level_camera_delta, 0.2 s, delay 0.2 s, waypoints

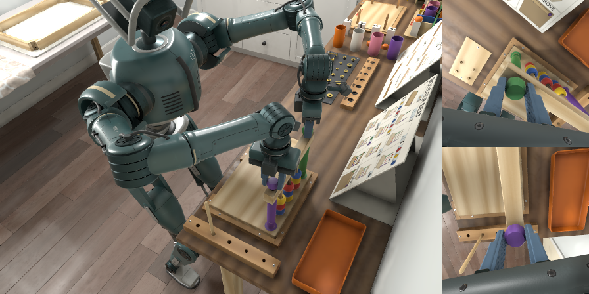R 79 707 556, 0 100 0, 91 0 -41, 29. L 197 708 741, 0 100 1, -17 1 -98, 29. Base. Camera 943, -5 72 70, 100 7 0

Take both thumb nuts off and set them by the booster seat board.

R500501500500395500489 L499501499501394499488 B499500500
